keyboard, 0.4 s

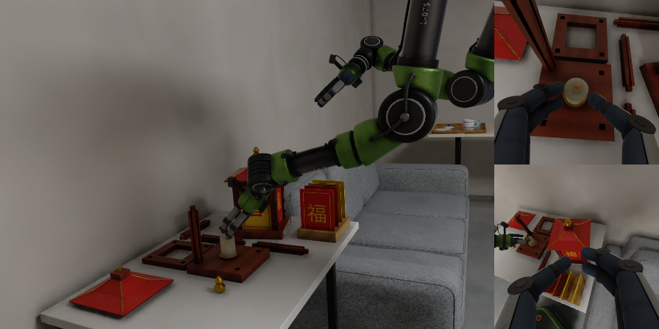R 233 82 1369, -76 64 8, 10 0 100, 13, tips 0 -16 145, 12 14 146, -12 14 146. L -72 389 1091, -56 78 29, 47 1 88, 32, tips 0 24 144, 12 -25 146, -12 -25 146. Base. Camera 1299, -2 19 98, 100 8 0

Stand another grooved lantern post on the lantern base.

L> d20 r10 w7 k10 e16 j8 x3 thumb 0 8 3 index 0 -5 3 middle 0 -5 3
